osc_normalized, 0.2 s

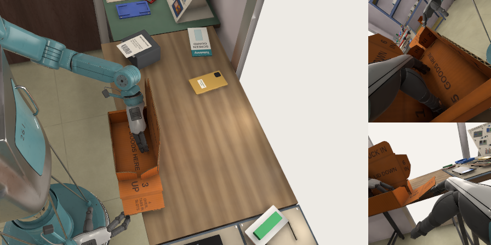R 273 -179 810, 45 79 -42, 89 -41 17, 96, tips 15 -12 123, 21 106 124, 4 106 125. L 429 55 814, 15 -3 -99, 4 100 -3, 96, tips 13 10 123, 21 -101 126, 4 -101 125. Base. Camera 330 -554 1883, 21 49 -84, 95 -29 6

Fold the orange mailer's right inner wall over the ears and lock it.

[0.011, 0.047, 0.123, -0.100, -0.038, -0.011, -1.00, 0.000, 0.000, 0.000, 0.000, 0.000, 0.000, 0.000, 0.000, 0.000, 0.000, 0.000, 0.000, 0.000, 0.000, 0.000, -0.70, 0.000, 0.000, 0.000, 0.000, 0.000, 0.000, 0.000, 0.000, 0.000, 0.000, 0.000, 0.000]
